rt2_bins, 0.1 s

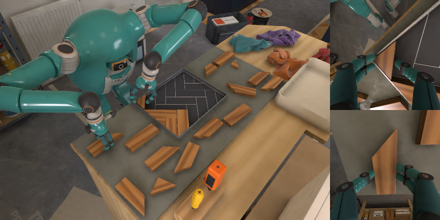R 419 -319 36, 0 0 -100, 100 1 0, 44, tips 0 -31 145, 12 31 146, -12 30 146. L 364 -59 45, -18 -18 -97, 68 68 -26, 43, tips 0 31 145, 12 -29 146, -12 -30 147. Base. Camera 963 -525 841, -45 47 -76, 71 70 1

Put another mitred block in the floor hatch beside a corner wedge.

0 128 128 128 128 128 128 196 128 128 128 128 128 128 128 128 128 127 127 128 128 128 128 164 128 128 128 128 127 128 128 128 128 128 128 128
